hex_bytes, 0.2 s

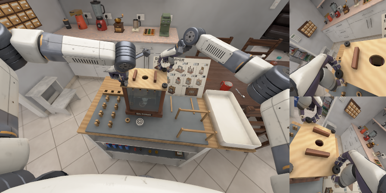R 119 383 539, 1 100 0, -83 1 56, 33, tips 15 23 124, 24 71 125, 6 71 125, -10 40 66, -21 39 59. L -112 382 428, 1 100 1, 59 0 -81, 34, tips 15 -22 124, 23 -71 125, 6 -71 126, -10 -40 66, -21 -39 59. Base. Head 6 50. Camera 693, 0 76 65, 100 0 0

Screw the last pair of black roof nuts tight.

8077FF8027E2805433A748008008008008008008008008008008008008008008008028068078077FE435A65800800800800800800800800800800800800800800800800800800800800
